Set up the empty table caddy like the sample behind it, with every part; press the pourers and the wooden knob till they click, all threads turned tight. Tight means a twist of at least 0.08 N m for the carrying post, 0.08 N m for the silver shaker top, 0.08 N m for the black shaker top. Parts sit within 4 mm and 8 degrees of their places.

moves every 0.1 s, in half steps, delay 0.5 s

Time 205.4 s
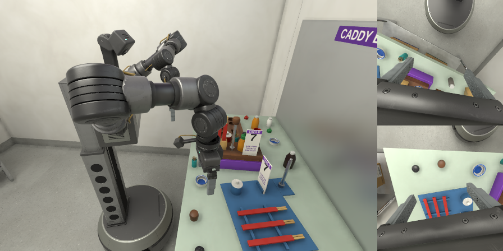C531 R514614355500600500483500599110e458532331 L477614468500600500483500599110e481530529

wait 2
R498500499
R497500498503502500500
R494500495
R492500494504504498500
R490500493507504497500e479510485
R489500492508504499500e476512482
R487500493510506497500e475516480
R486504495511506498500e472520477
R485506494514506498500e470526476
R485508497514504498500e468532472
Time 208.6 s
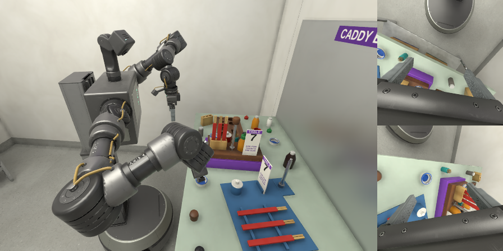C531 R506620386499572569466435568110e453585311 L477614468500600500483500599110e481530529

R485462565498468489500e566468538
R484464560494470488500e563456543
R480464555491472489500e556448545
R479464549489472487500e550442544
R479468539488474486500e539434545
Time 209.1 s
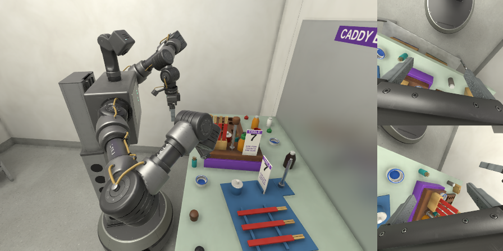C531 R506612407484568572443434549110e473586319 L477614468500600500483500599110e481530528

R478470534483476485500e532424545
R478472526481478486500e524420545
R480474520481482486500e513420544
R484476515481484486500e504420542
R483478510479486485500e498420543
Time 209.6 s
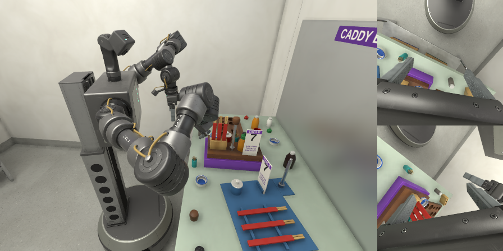C531 R501602422474576560424445536110e488571331 L477614468500600500483500599110e481530528

R485478504479490485500e491422540
R487480501478492486500e483424537
R490480497479494488500e477426535
R492480494481494486500e474432533
R493482493482496487500e471438531
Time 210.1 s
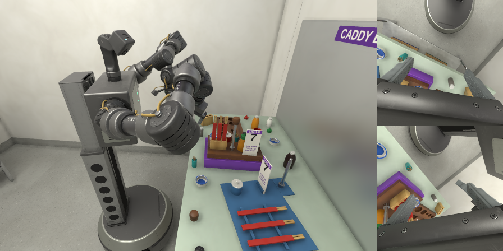C531 R496596428475587542413461529110e491553341 L477614468500600500483500599110e481530529

R493482493481500489500e469444529
R494482491483500490500e468448527
R495484489485500489500e469454522
R497486490487502491500e470462518
R497488490489502492500e473468517
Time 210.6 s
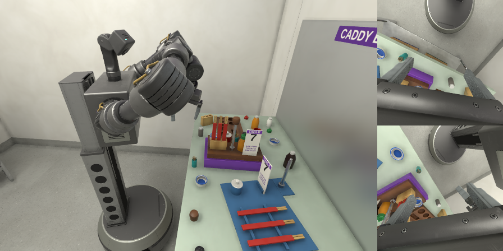C531 R493590428485596522407479529110e486533351 L477614468500600500483500599110e481530528

R497488490490502493500e475472514
R497490493492500494500e479476512
R498492496494500495500e483484510
R498496496e488488506
R500498497498502499500e493494503
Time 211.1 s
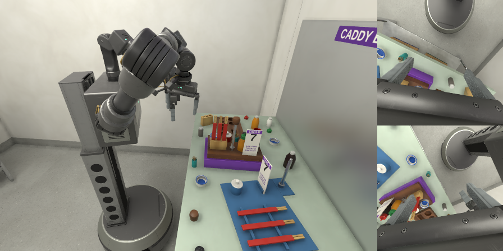C531 R491585425495600506405494532110e476518359 L477614468500600500483500599110e481530529

hold
hold
hold
R499496502 L499498502
R499490502e500492500 L499492502e500492500
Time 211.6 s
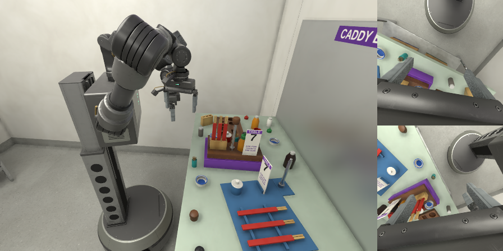C531 R491583423500600500405500532110e472513361 L477614468500600500483500599110e481530529

R500482500e500482500 L500482500e500482500
R500474500e502472501 L500472500e500472500
R500464500e500464500 L500464500e500464500
R500456500e499458502 L500456500e499458502
R498448499e496456502 L500448500e496454502
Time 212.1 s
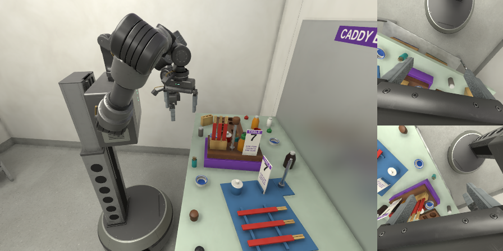C531 R491582423500600500406500533110e472513361 L477613468500600500483500599110e481529529

R497452500e497456500 L500452500e497456500
R499456502e499456502 L499456502e500458500
R502460501e502458501 L499460502e500458500
R502458501e502458501 L500460500e500458500
R500458500e500458500 L500460500e500458500
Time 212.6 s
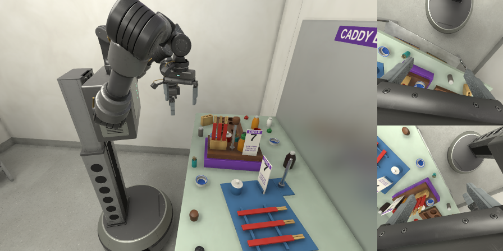C531 R491573423500600500406500533110e472505361 L477604468500600500483500599110e480522529

R500458500e500458500 L500456500e500458500
R498460499e500458500 L500458500e500460500
R500458500e500458500 L498460499e500460500
R500460500e502460501 L500462500e501460498
R500458500e502458501 L500458500e500458500
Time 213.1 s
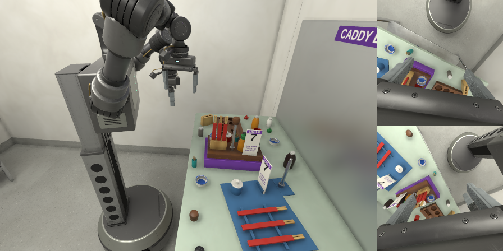C531 R491561423500600500406500533110e472494361 L477592468500600500483500599110e480510529

R500458500e500458500 L500456500e500458500
R499458502e499458502 L499458502e500458500
R499458502e499458502 L499460502e500458500
R500458500e500458500 L500460500e500458500
R500458500e500460500 L500458500e500458500
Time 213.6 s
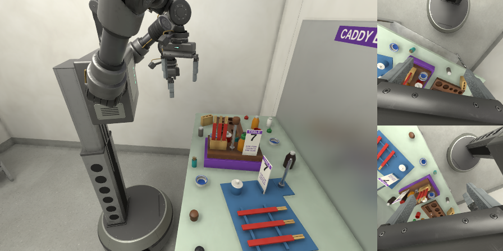C531 R491548423500600500406500533110e472480361 L477580468500600500483500599110e480496529

R500462500e503460500 L500460500e500460500
R500462500e502460501 L500460500e500460500
R500458500e500458500 L500458500e500460500
R500458500e500458500 L500458500e500460500
R499464502e503460500 L499464502e503462500
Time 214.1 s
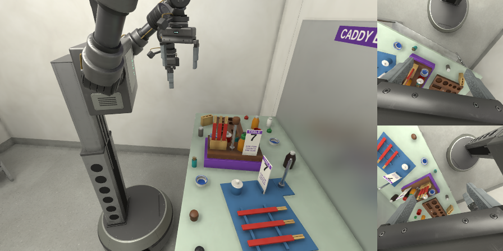C531 R491537423500600500406500533110e471468361 L477568468500600500483500599110e480484529

R497472500e507464497 L499472502e507468497
R500482500e506476499 L500482500e504478498
R501492498
hold
hold
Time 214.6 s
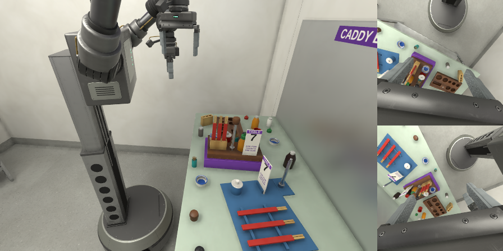C531 R491526423500600500406500533110e472457361 L477557468500600500483500599110e480473529

R499498502
hold
hold
B500500505
B500500515
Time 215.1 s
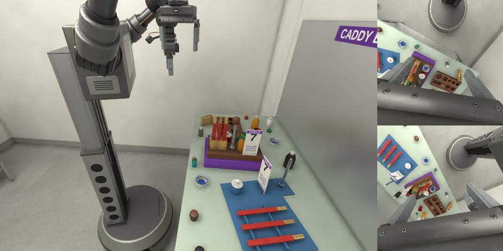C531 R491524423500600500406500533110e472454361 L477555468500600500483500599110e481471529

B500500528
B500500540
R500498507 B500500549
B500500557
B500500565
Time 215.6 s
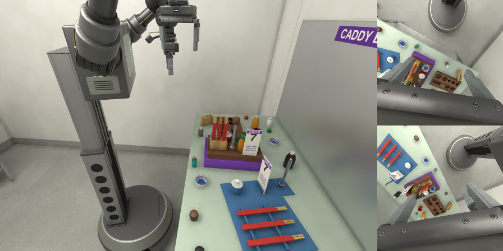C531 R492524425500600500405500531110e474454362 L477555469500600500481500598110e479471530

R499500502500498500500 L499498502 B500500571
B500500574
B500500577
B500500578
B500500575
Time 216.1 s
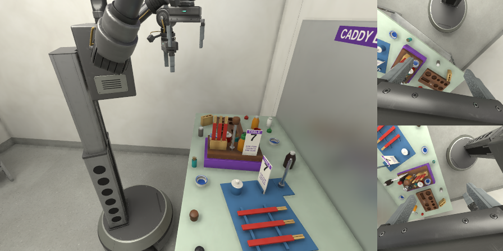C531 R497524442500600500401500515110e488454374 L475555483500600500465500594110e469471541

L497500500 B500500572
B500500565
L500500497 B500500558
B500500550
B500500540
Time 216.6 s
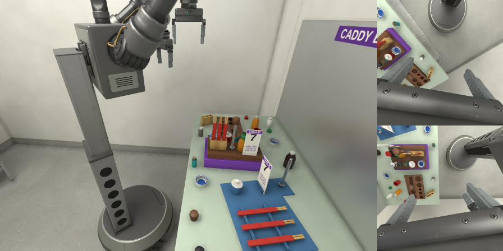C531 R499524474500600500402500482110e512454410 L465555506500600500437500578110e438471561

R502500497 B500500530
B500500518
B501500507
R501500496500502500500 L502498497 B507500500
B517500499
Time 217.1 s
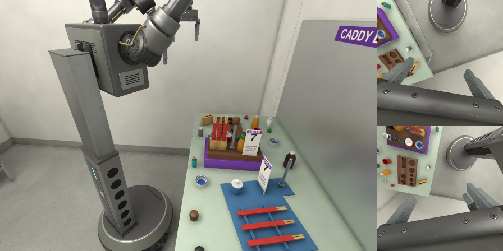C531 R494524495500600500407500462110e521454435 L454555519500600500422500563110e417471567

R505500504500500500500 B529500499
B540500499
B549500499
B556500499
B562500499
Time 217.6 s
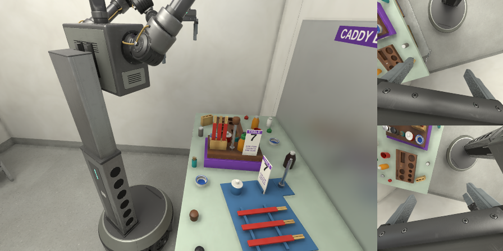C531 R494524499500600500408500460110e524454442 L453554522500600500420500560110e416471570

B564500499
L500500497 B564500499
R498500499 B563500499
B560500499
B553500499
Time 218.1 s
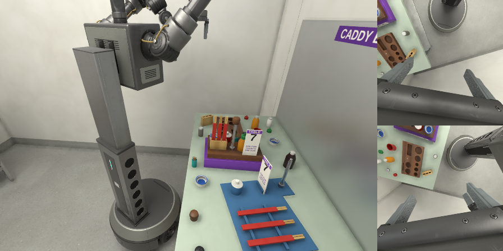C531 R512524522500600500408500460110e540454463 L471555545500600500421500561110e433471592

B546500500
B537500500
B525500500
B514500500
B505500503
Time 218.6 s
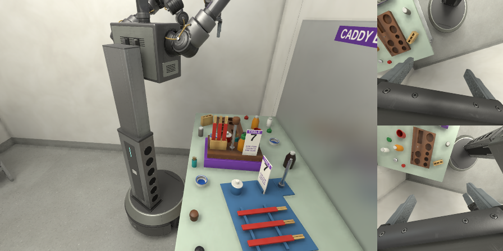C531 R531524546500600500408500460110e557454485 L490555569500600500421500561110e450471614

B500500511
B499500518
B500500515
hold
hold
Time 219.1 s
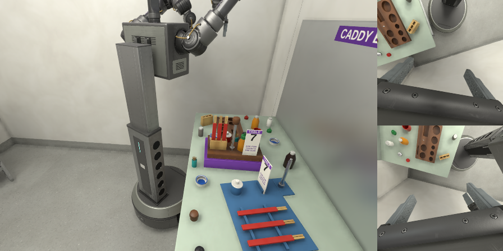C531 R540524558500600500408500460110e568454499 L500555582500600500421500561110e461471628

hold
hold
hold
hold
hold
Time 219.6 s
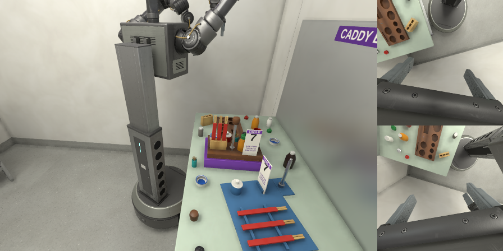C531 R538524562500600500410500457110e569454504 L496555583500600500418500558110e457471629

hold
hold
hold
R515516496500500500460
R534536495
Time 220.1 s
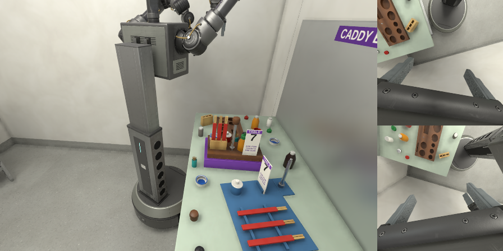C531 R538524561500600500410500457110e569454503 L497555583500600500418500558110e457471629

R555562493
R570584492e539538484
R579596486e541544480
R578602480e552560483
R575604475e555572483
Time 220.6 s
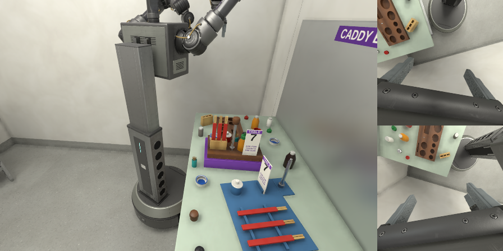C531 R540526561500600500410500457110e570455504 L497555583500600500418500558110e457471629

R574604472e552576479
R573604471501502498500e548578475
R571606467e543580472
R569608463e540590465
R567606459
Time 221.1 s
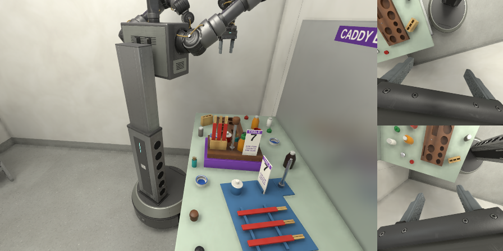C531 R560551557499600500410499457070e582468500 L497555583500600500418500558110e457471629

R564606455
R561606453
R559606449
R558604448e506586450
R555604444e501586444
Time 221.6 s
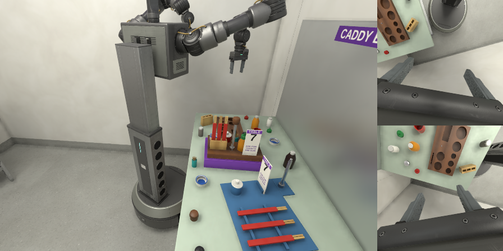C531 R581583547499600500410499457070e596495491 L497555583500600500418500558110e457471629

R552606439e495580445
R549606436e489570450 Le499500502
R546604432501502498500e486554458
R543602430e488544469
R540600430e491538479
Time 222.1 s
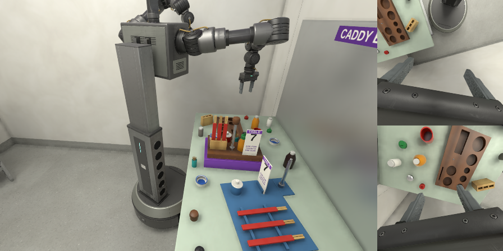C531 R597612533499600500410499457070e599518478 L497555583500600500418500558110e457471629

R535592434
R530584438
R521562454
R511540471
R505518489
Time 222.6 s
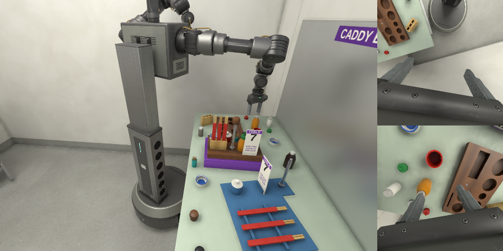C531 R608641514499600500409499458070e597532469 L497555583500600500418500558110e457471629

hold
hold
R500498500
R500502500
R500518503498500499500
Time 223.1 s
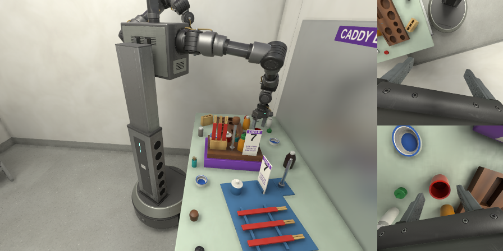C531 R614656503499600500409500458070e596537468 L497555583500600500418500558110e457471629

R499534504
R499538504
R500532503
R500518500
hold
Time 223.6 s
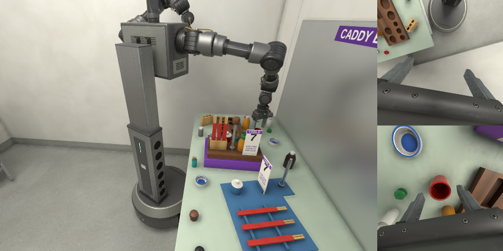C531 R614657504500600500409500458070e596538470 L497555583500600500418500558110e457471629

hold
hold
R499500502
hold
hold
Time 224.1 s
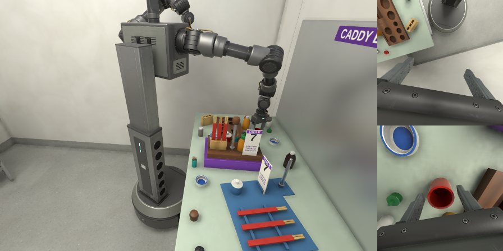C531 R614664504500600500409500458070e597542474 L497555583500600500418500558110e457471629

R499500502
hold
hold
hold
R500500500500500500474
